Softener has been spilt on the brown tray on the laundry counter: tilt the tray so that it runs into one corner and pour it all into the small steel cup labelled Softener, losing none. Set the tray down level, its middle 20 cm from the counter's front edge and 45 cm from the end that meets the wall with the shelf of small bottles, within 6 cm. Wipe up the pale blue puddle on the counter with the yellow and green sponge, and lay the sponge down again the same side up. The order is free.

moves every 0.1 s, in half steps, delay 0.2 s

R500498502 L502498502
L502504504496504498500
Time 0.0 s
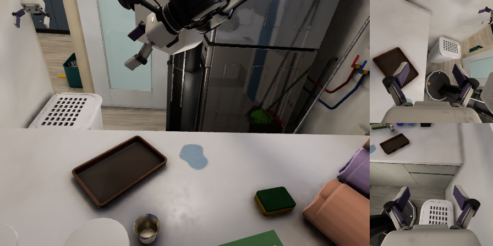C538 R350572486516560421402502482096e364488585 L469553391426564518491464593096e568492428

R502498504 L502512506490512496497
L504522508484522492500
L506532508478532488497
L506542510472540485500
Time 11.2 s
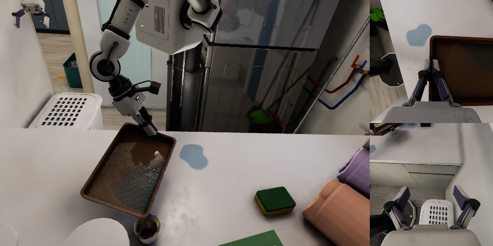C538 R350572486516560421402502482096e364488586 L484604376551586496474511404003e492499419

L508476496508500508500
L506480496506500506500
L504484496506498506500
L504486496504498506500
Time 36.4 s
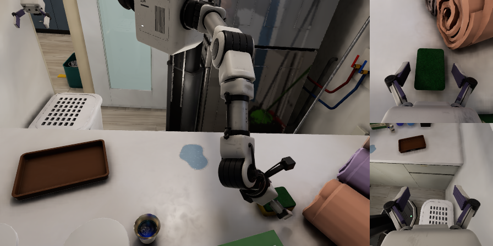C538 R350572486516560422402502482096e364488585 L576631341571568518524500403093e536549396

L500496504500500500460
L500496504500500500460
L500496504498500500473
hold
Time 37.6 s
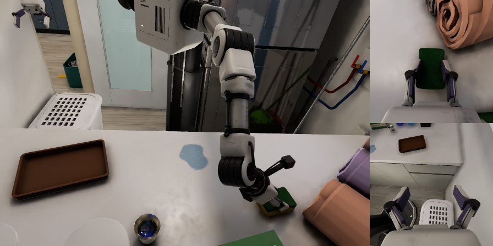C538 R350572486516560422402502482096e364488585 L575629341571568517524500403046e537546396

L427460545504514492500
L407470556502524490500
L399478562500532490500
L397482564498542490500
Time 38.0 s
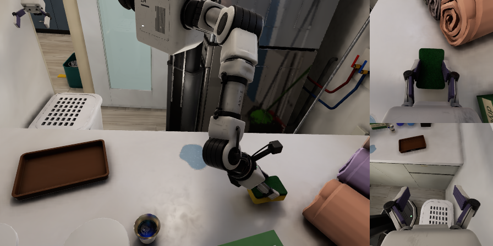C538 R350572486516560422402502482096e364488585 L563622348575565511514501401050e536532398

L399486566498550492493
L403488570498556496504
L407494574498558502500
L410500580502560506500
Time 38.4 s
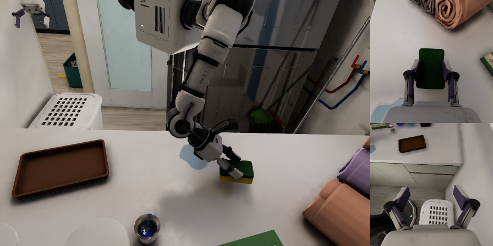C538 R350572486516560422402502482096e364488585 L542619361578560482479498402050e528518401

L418508584506558508500
L428516585510554510500
L444528577512544510490
L467542553510528508490
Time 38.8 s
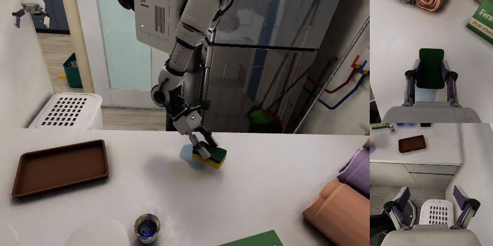C538 R350572486516560422402502482096e364488585 L525620378562564454442498419045e516511405

L485550528508514504490
L498548510504506502509
L502534504
L502516502
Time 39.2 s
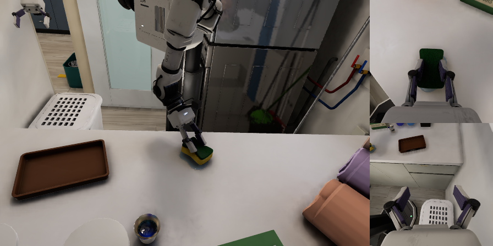C538 R350572486516560422402502482096e364488585 L520629385553568449431500428040e507516404

hold
hold
hold
hold
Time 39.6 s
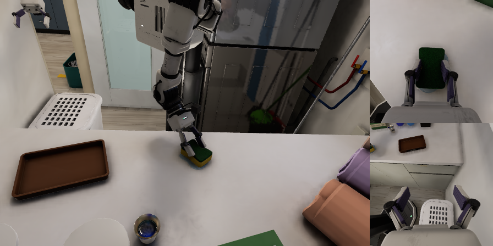C538 R350572487516560421402502482096e364488585 L520631385553568449431500428046e506517404

hold
hold
hold
hold
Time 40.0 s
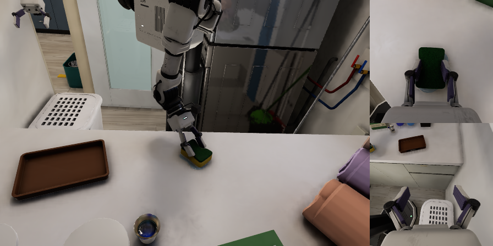C538 R350572486516560422402502482096e364488585 L520631385553568449431500428046e506517404

hold
hold
L504500502
L510500508
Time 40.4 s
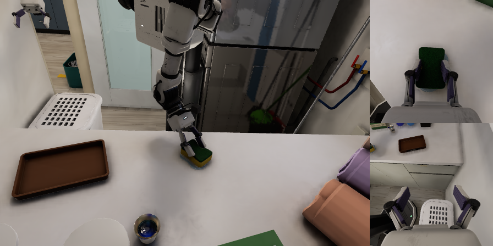C538 R350572486516560421402502482096e364488585 L520631385553568449431500428046e506517404

L514500514
L508500520
L498500522
L482500518
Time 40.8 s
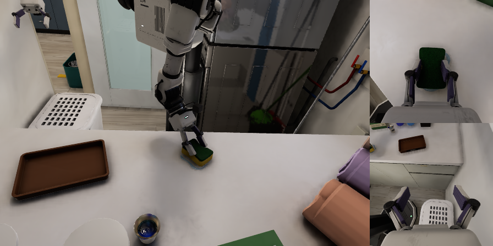C538 R350572486516560422402502482096e364488585 L521631387553568449431500428046e507517403

L470500509
L464500495
L466500481
L475502467
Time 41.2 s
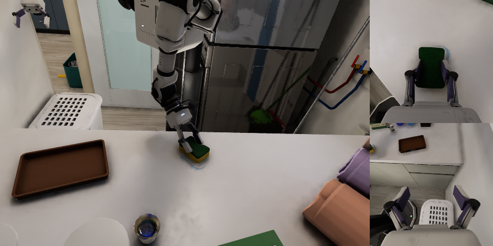C538 R350572486516560422402502482096e364488585 L516631389553568449431500428046e497517407

L483502460
L493500458
L503500456500500502500
L513500458
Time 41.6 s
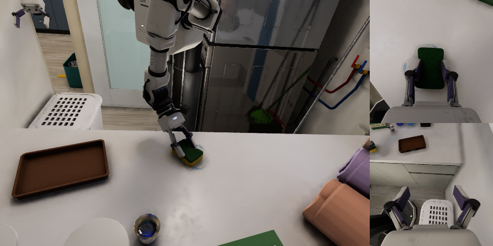C538 R350572487516560421402502482096e364488585 L511631382553568450431501428046e495516407

L523500460
L533500469
L540502477
L544502491
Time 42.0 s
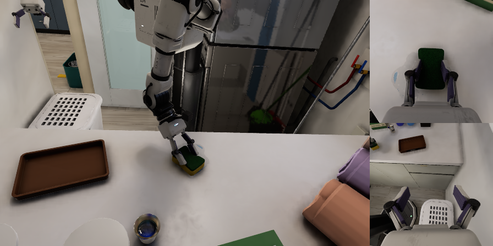C538 R350572487516560421402502482096e364488585 L515631374553569450431500427046e504517404

L546500503
L546500513
L544502523
L537502533
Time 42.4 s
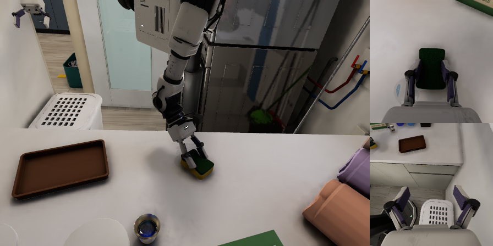C538 R350572486516560421402502482096e364488585 L523631373553569450431500428046e516518402

L529500539
L519500542
L509500546
L505500550
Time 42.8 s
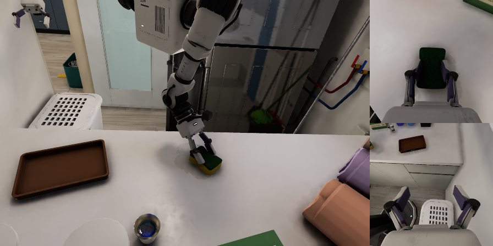C538 R350572486516560422402502482096e364488585 L529631380552569449431500428046e524519401

L503500550
L501500548
L499500548
L489500544
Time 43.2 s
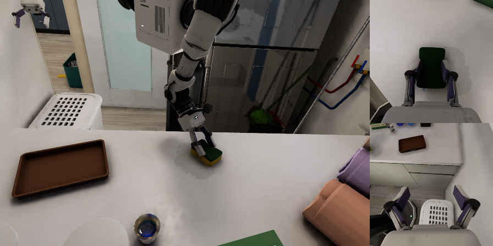C538 R350572486516560422402502482096e364488585 L529631389553568449431500428046e520519401

L481500538
L486500524
hold
hold
